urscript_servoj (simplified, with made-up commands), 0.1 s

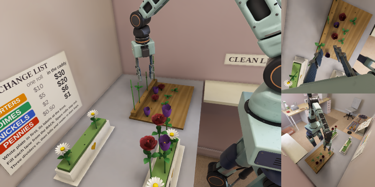R joints 18 31 -3 96 -4 49 39, 520 -206 216, 3 -10 -99, -84 -55 3, 46. Torso joints 413. Base. Camera 252 527 615, 32 -78 -54, -94 -33 -8
servoj([0.3154, 0.5427, -0.0503, 1.6769, -0.0775, 0.8638, 0.6806])
rq_move(170)
set_torso([0.413])
set_base([0.000, 0.000, 0.0000])

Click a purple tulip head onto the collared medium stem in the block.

servoj([0.1654, 0.4881, -0.1513, 1.8805, -0.1708, 0.6781, 0.9412])
rq_move(167)
set_base([0.000, 0.000, 0.0001])
